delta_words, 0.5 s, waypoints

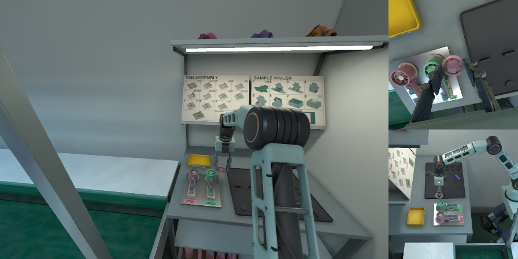R 156 497 577, -1 100 0, 99 1 -11, 50. Camera 605, 0 42 91, 100 0 0

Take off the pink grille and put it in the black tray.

R right 105 down 24 near 6 tipaway 0 close 10
